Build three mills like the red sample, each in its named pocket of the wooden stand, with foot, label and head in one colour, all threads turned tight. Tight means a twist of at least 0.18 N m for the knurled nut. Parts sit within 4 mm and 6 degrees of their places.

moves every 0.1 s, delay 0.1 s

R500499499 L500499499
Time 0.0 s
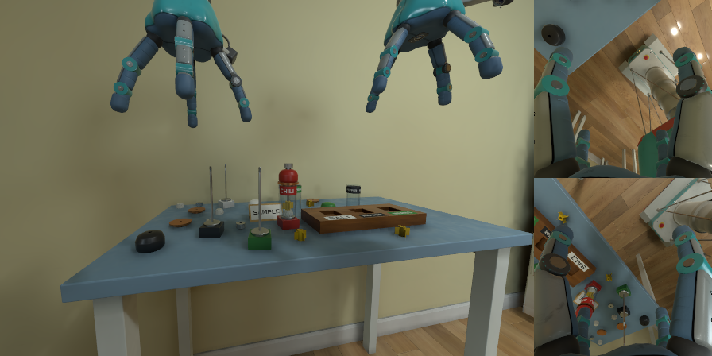C505 R553474318499600500406499465126t500427623i572500623m500572623r428500623e617435286 L475483308500600500594500534126t500573623i573500623m500427623r427500623e418441264 E480505

R500497499 L500497499
R500492499e501499504 L500492499e500497501
R501486499e502496505 L501485499e500492501
R501481499e502490505 L501481499e501486500
R500477499e500486504 L501477499e501482499
R500472499e499484504 L500472499e502480499
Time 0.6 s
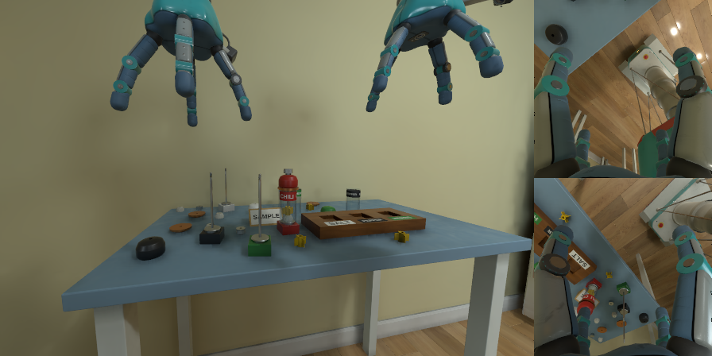C505 R552468319499600500407499464126t500427623i572500623m500572623r428500623e617433290 L474478309500600500594500535126t500573623i573500623m500427623r427500623e418437265 E480505

R500473499e499484504 L500473499e502481499
R500477499e500484503 L500477499e501481499
R500479499e500483502 L500479499e501481499
R500480499e500483502 L500480499e500482500
R500478499e500483502 L501478499e501481500
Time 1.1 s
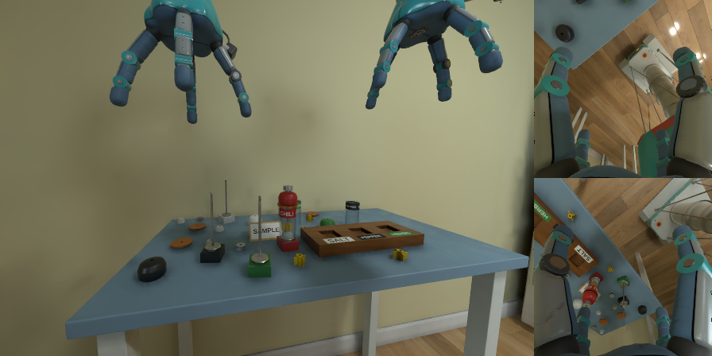C505 R552476318499600500406499465126t500427623i572500623m500572623r428500623e616444291 L475485308500600500594500535126t500573623i573500623m500427623r427500623e419447264 E480505

R501478499e500483502 L501478499e501481500
R501478499e500483502 L500479499e500481500
R500477500e500482502 L500477499e501480500
R500477500e499482502 L500477500e501480500
R500479499e500483502 L500479500e500481500
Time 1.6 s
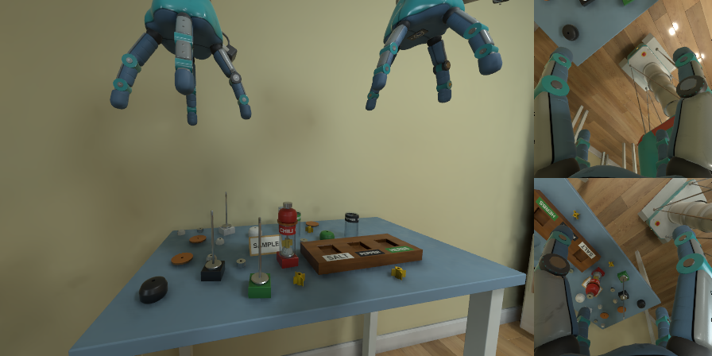C505 R553470323499600500406499465126t500427623i572500623m500572623r428500623e616441296 L475480313500600500594500535126t500573623i573500623m500427623r427500623e420442268 E480505

R500478499e500483503 L500478499e500481500
R500478499e499483503 L500477499e500480500
R500478499e500484503 L500478499e500481500
R500480499e500485504 L500480499e500482500
R500483499e501487504 L500483499e499484501
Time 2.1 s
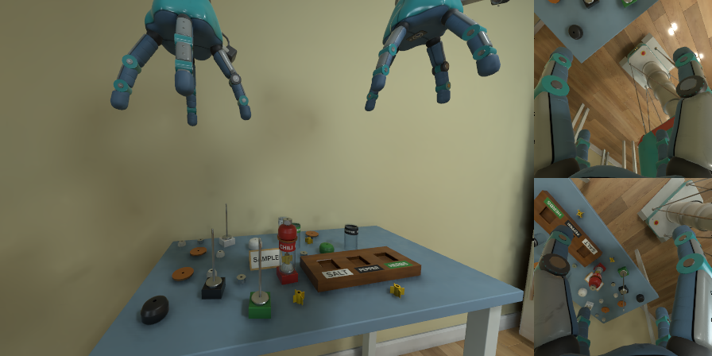C505 R553469319499600500407499463126t500427623i572500623m500572623r428500623e617442295 L476479308500600500593500536126t500573623i573500623m500427623r427500623e422442262 E480505

R500489499e501492504 L501489500e499489501
Re500498503 L501495500e500496501
R501498499 L500498499
hold
R500497499
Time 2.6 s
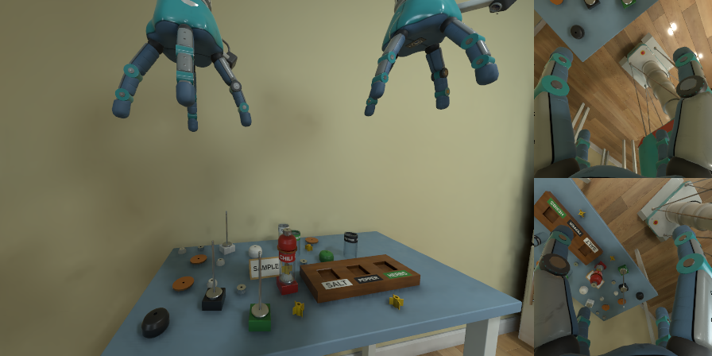C505 R551474319499600500406499465126t500427623i572500623m500572623r428500623e615447295 L473483309500600500594500535126t500573623i573500623m500427623r427500623e418446264 E480505

hold
hold
B500500495
B500500486
B500500474
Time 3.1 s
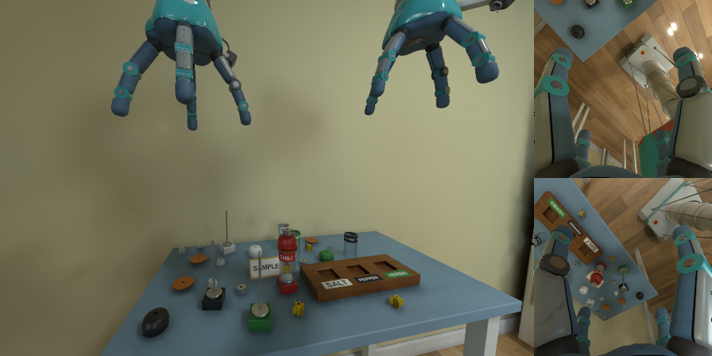C505 R551473319499600500406499465126t500427623i572500623m500572623r428500623e615447295 L473483309500600500594500534126t500573623i573500623m500427623r427500623e418446264 E480505

R502498498 L502498498 B500499463
R502498498 B500498454
L501499500 B500496447
B500495439
R501499500 B500494433
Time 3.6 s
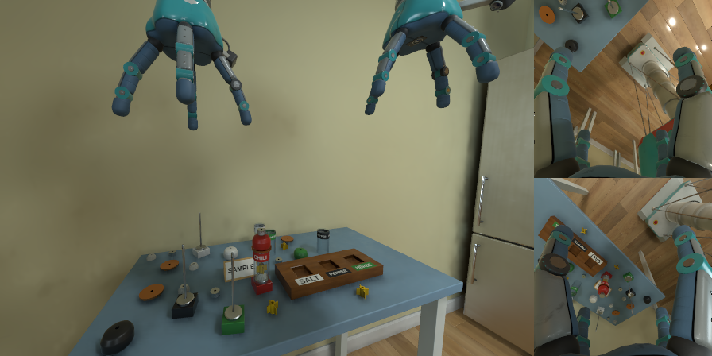C506 R557474319499600500405499468126t500427623i572500623m500572623r428500623e620448293 L479484311500600500595500531126t500573623i573500623m500427623r427500623e422447269 E480505

B500491429
L501499500 B500489426
B501487424
B501484423
R501499500 B501482425
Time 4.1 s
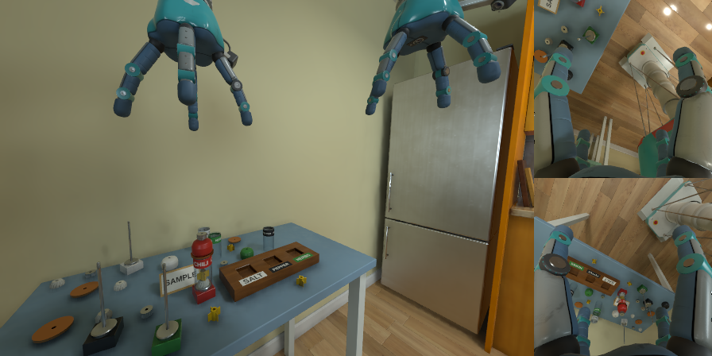C505 R556475314499600500405499468126t500427623i572500623m500572623r428500623e618449289 L477485308500600500595500531126t500573623i573500623m500427623r427500623e421448265 E480505

L500498499 B501479426
B502477427
B503474429
B505472437
B505470452
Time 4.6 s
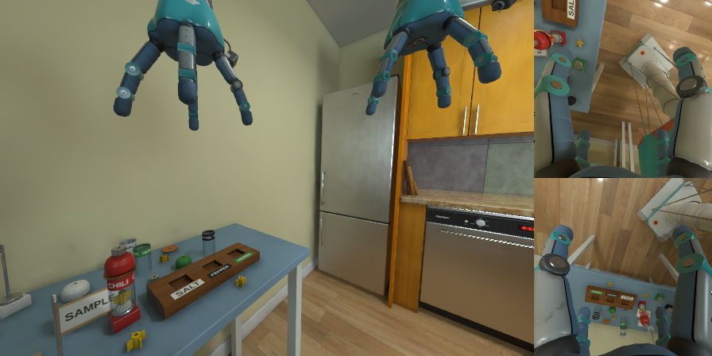C506 R557477318499600500405499468126t500427623i572500623m500572623r428500623e620451292 L479487310500600500595500532126t500573623i573500623m500427623r427500623e422450268 E480505

R499499501 B505468467
L497499500 B503467471
R500498499 B503466477
B502465482
B502464492
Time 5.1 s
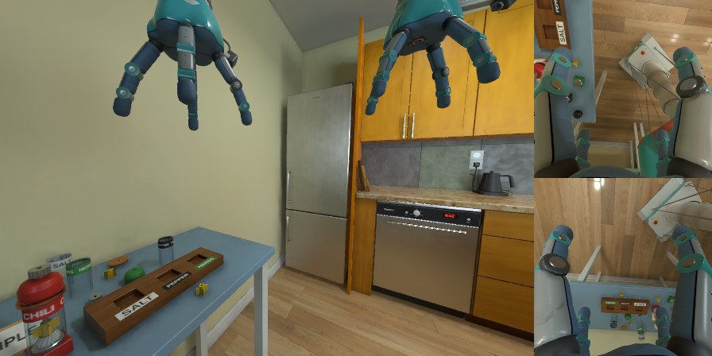C505 R551471320499600500406499465126t500427623i572500623m500572623r428500623e615444294 L473480310500600500594500534126t500573623i573500623m500427623r427500623e418443267 E480505

B505463499
B513463499
R501499501 L501499500 B525463511
B535463519
B544464521
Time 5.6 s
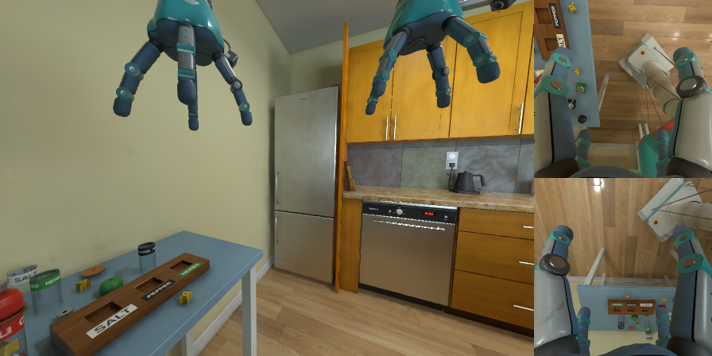C506 R555475322499600501406499466126t500427623i572500623m500572623r428500623e618449298 L477484313499600500594500533126t500573623i573500623m500427623r427500623e421448270 E480505

B552465522
B559466522
B564467522
B567469522
B568470522
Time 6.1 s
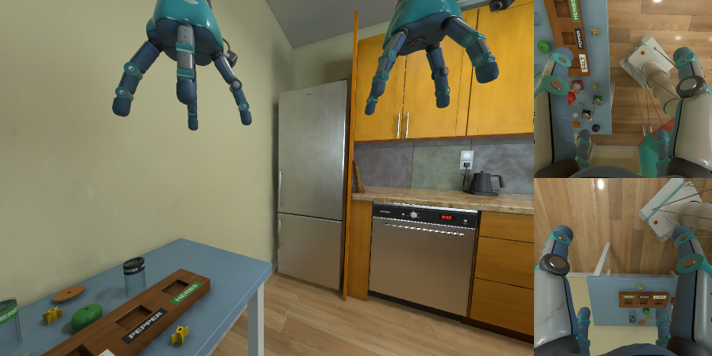C506 R556472318499600500407499464126t500427623i572500623m500572623r428500623e619446295 L478482308500600500594500535126t500573623i573500623m500427623r427500623e423445263 E480505

R500499499 B567471522
B564472522
B558473523
B551473523
B543474523
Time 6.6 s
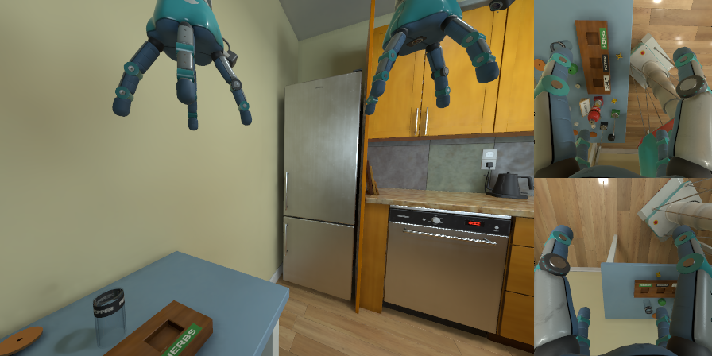C505 R553476319499600500406499466126t500427623i572500623m500572623r428500623e617449294 L475485310500600500594500533126t500573623i573500623m500427623r427500623e420448266 E480505

R501498497 B534474523
B523475524
B512475524
B504475529
L499498497 B501476530
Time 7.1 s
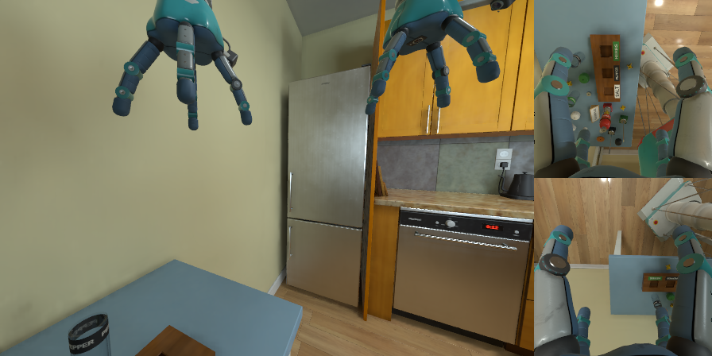C505 R557474318499600500407499463126t500427623i572500623m500572623r428500623e621447294 L479483306500600500593500536126t500573623i573500623m500427623r427500623e425446260 E480505

B500477527
B500478536
R500499500 B500479546
B500481553
R498499500 B501482562
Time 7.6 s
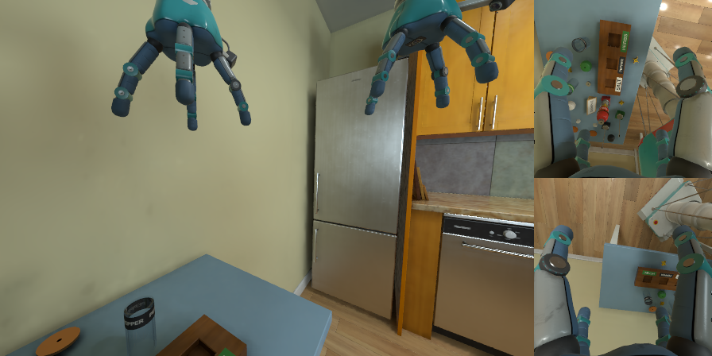C505 R558475321499600500406499466126t500427623i572500623m500572623r428500623e620449299 L480485312500600500594500533126t500573623i573500623m500427623r427500623e424448266 E480505

B501484567
L500499499 B501486573
B501488576
B501491575
R500499500 L500499500 B502493573
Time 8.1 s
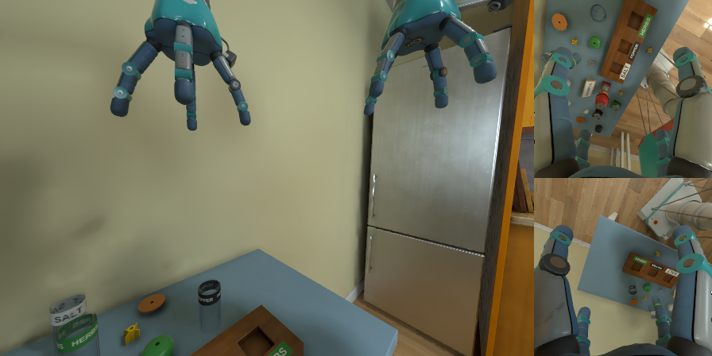C506 R549476321499600500407499463126t500427623i572500623m500572623r428500623e613450299 L471486309500600500593500536126t500573623i573500623m500427623r427500623e417449264 E480505

B503495570
B503497567
B503499562
B503501552
B503503541
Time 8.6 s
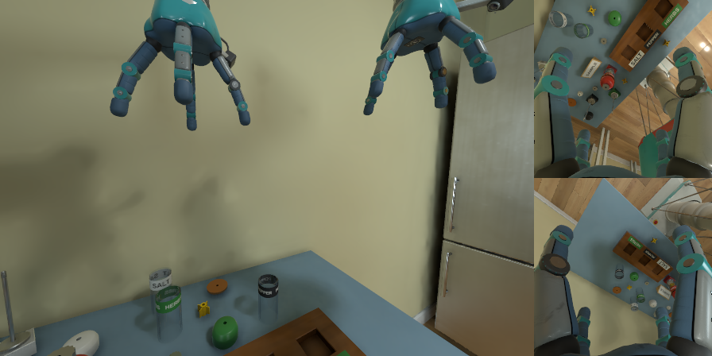C505 R552476319499600500407499464126t500427623i572500623m500572623r428500623e616449297 L474485308500600500594500535126t500573623i573500623m500427623r427500623e419448263 E480505

B502504530
R501499499 B501506518
L501498499
L503497498
L502498498
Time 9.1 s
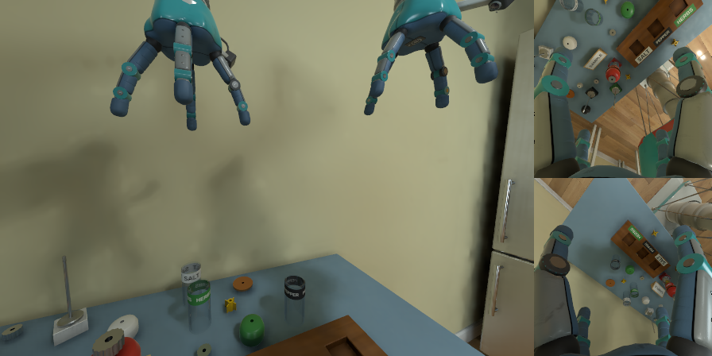C505 R554474318499600500406499465126t500427623i572500623m500572623r428500623e618447294 L476483309500600500594500534126t500573623i573500623m500427623r427500623e421446264 E480505

hold
R500499500
hold
hold
hold
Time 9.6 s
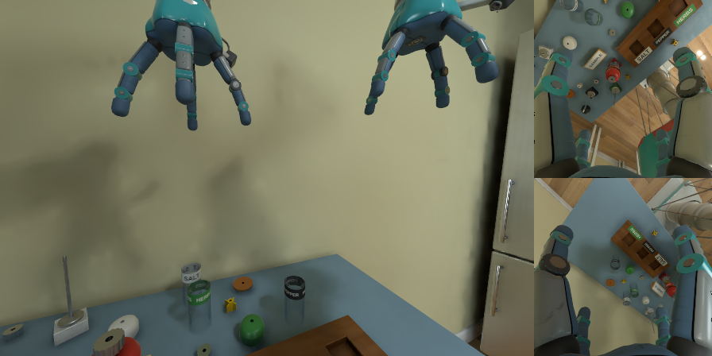C505 R554473318499600500406499465126t500427623i572500623m500572623r428500623e618447294 L476483309500600500594500534126t500573623i573500623m500427623r427500623e421446264 E480505

hold
B500500500
E502512
E508538
E515572
